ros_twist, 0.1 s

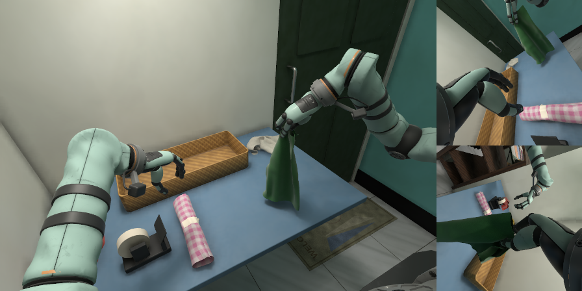R 500 55 1057, 50 7 -86, -1 100 7, 0, tips 14 36 105, 20 44 106, 2 38 105. L 519 356 1006, 8 -15 -99, -49 85 -17, 39, tips 13 -13 104, 18 -65 105, 3 -66 105. Base. Camera 98 397 1370, 77 -30 -56, -42 -91 -8

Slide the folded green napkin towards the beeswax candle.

right_twist: {linear: {x: 0.003, y: 0.090, z: 0.000}, angular: {x: -0.05, y: 0.00, z: -0.05}}
right_gripper: {position: 0.001}
right_thumb: {thumb_x: 0.000, thumb_y: 0.000, thumb_z: 0.000}
right_index: {index_x: 0.000, index_y: 0.000, index_z: 0.000}
right_middle: {middle_x: 0.000, middle_y: 0.000, middle_z: 0.000}
left_twist: {linear: {x: 0.001, y: 0.029, z: 0.005}, angular: {x: 0.00, y: 0.00, z: 0.00}}
left_gripper: {position: 0.039}
left_thumb: {thumb_x: 0.000, thumb_y: 0.000, thumb_z: 0.000}
left_index: {index_x: 0.000, index_y: 0.000, index_z: 0.000}
left_middle: {middle_x: 0.000, middle_y: 0.000, middle_z: 0.000}
cmd_vel: {linear: {x: 0.000, y: 0.000}, angular: {z: 0.00}}
